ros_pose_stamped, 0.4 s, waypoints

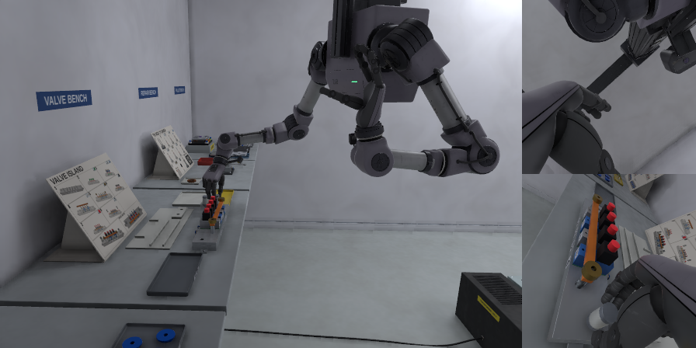R 422 -440 71, 0 -2 -100, 64 76 -2, 34, tips 15 22 125, 23 71 126, 5 71 125, -11 40 66, -27 38 59. L 244 277 573, 76 -17 62, 61 -13 -78, 96, tips 15 12 123, 26 -105 124, 5 -106 125, -16 -106 122, -40 -102 103. Base. Camera 659 1066 545, -27 -93 -24, -96 27 1
right_pose: {position: {x: 0.4217, y: -0.4403, z: 0.0710}, orientation: {x: 0.343, y: 0.939, z: -0.012, w: 0.003}}
right_gripper: {position: 0.0341}
right_thumb: {thumb_x: 0.0146, thumb_y: 0.0220, thumb_z: 0.1246}
right_index: {index_x: 0.0227, index_y: 0.0713, index_z: 0.1256}
right_middle: {middle_x: 0.0050, middle_y: 0.0710, middle_z: 0.1251}
right_ring: {ring_x: -0.0113, ring_y: 0.0401, ring_z: 0.0658}
right_little: {little_x: -0.0271, little_y: 0.0381, little_z: 0.0592}
left_pose: {position: {x: 0.2440, y: 0.2770, z: 0.5730}, orientation: {x: -0.270, y: 0.341, z: -0.703, w: 0.563}}
left_gripper: {position: 0.0960}
left_thumb: {thumb_x: 0.0150, thumb_y: 0.0120, thumb_z: 0.1231}
left_index: {index_x: 0.0259, index_y: -0.1055, index_z: 0.1244}
left_middle: {middle_x: 0.0050, middle_y: -0.1062, middle_z: 0.1253}
left_ring: {ring_x: -0.0161, ring_y: -0.1063, ring_z: 0.1217}
left_little: {little_x: -0.0397, little_y: -0.1021, little_z: 0.1032}
base: {forward: 0.0000, left: 0.0000, turn_left: 0.000}

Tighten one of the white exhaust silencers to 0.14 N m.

right_pose: {position: {x: 0.4235, y: -0.4399, z: 0.0722}, orientation: {x: -0.086, y: 0.996, z: -0.001, w: 0.000}}
right_gripper: {position: 0.0344}
right_thumb: {thumb_x: 0.0148, thumb_y: 0.0216, thumb_z: 0.1246}
right_index: {index_x: 0.0230, index_y: 0.0713, index_z: 0.1256}
right_middle: {middle_x: 0.0050, middle_y: 0.0711, middle_z: 0.1250}
right_ring: {ring_x: -0.0115, ring_y: 0.0399, ring_z: 0.0657}
right_little: {little_x: -0.0272, little_y: 0.0380, little_z: 0.0592}
left_pose: {position: {x: 0.2442, y: 0.2773, z: 0.5732}, orientation: {x: -0.270, y: 0.340, z: -0.703, w: 0.563}}
left_thumb: {thumb_x: 0.0150, thumb_y: 0.0119, thumb_z: 0.1231}
left_index: {index_x: 0.0259, index_y: -0.1054, index_z: 0.1244}
